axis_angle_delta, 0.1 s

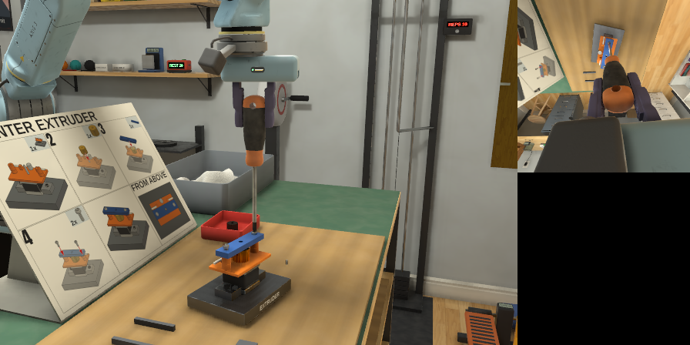R 656 -193 276, 0 5 -100, 99 17 1, 31. Base. Camera 907 -843 361, -32 92 -23, 94 33 0

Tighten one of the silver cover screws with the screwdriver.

position: 0.0 0.2 -0.5; rotation: 0.00 0.00 -1.00 10.5; gripper: 0.0
base: 0.0 0.0 0.0
